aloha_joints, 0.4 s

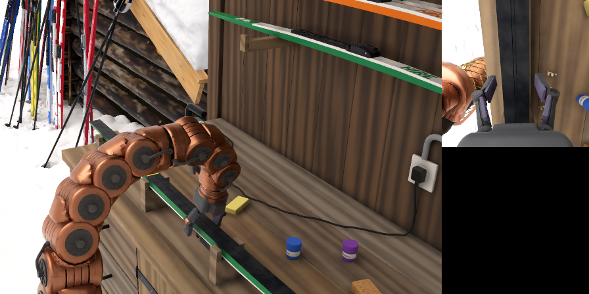R joints 46 3 -6 21 30 30 90, 449 -187 110, 23 24 -94, 71 -71 0, 73. Torso joints 416. Camera -773 -494 903, 89 19 -41, 22 -97 3
[0.810, 0.045, -0.097, 0.358, 0.529, 0.525, 1.574, 0.76, 0.416]

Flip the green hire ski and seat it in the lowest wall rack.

[0.800, 0.044, -0.099, 0.366, 0.532, 0.515, 1.569, 0.76, 0.416]
